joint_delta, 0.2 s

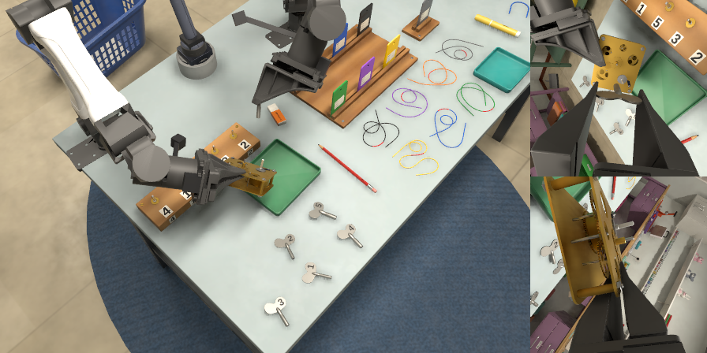R joints 0 -2 129 -4 40 26, 421 -158 141, 54 76 -36, -33 58 74, 5. L joints 35 16 77 51 63 75, 362 -55 230, 16 -67 -72, -45 60 -66, 43. Camera 857 -385 898, -44 29 -85, 62 79 -5

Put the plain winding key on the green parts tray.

R499503500500500498495 L500499502499500500490
